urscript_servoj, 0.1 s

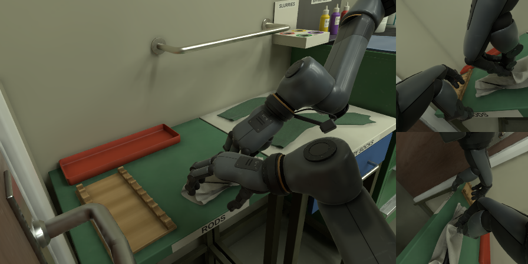R joints 78 45 -105 124 16 -43 44, 439 76 63, 41 -7 -91, 16 99 0, 0, tips 15 42 124, 24 51 125, 6 48 125, -13 48 121. L joints -21 36 -43 132 -53 -69 78, 415 187 64, 45 16 -88, -84 -28 -47, 61, tips 17 -8 123, 27 -85 124, 6 -85 125, -16 -85 121. Torso joints 625. Camera 125 480 425, 66 -58 -48, -69 -72 -7
servoj([1.3571, 0.7803, -1.8361, 2.1614, 0.2744, -0.7476, 0.7661]) # right
rq_move(255) # right
set_thumb([0.015, 0.042, 0.124]) # right
set_index([0.024, 0.051, 0.125]) # right
set_middle([0.006, 0.048, 0.125]) # right
set_ring([-0.013, 0.048, 0.121]) # right
servoj([-0.3684, 0.6287, -0.7572, 2.2951, -0.9223, -1.2072, 1.3677]) # left
rq_move(94) # left
set_thumb([0.017, -0.008, 0.123]) # left
set_index([0.027, -0.085, 0.124]) # left
set_middle([0.006, -0.085, 0.125]) # left
set_ring([-0.016, -0.085, 0.121]) # left
set_torso([0.625])

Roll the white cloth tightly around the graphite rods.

servoj([1.3626, 0.7819, -1.8364, 2.1642, 0.2793, -0.7475, 0.7671]) # right
set_thumb([0.023, 0.077, 0.104]) # right
set_index([0.022, 0.027, 0.113]) # right
set_middle([0.006, 0.037, 0.119]) # right
set_ring([-0.013, 0.047, 0.121]) # right
servoj([-0.3681, 0.6284, -0.7573, 2.2971, -0.9213, -1.2088, 1.3654]) # left
set_index([0.027, -0.086, 0.125]) # left
set_middle([0.006, -0.086, 0.125]) # left
set_ring([-0.017, -0.085, 0.121]) # left
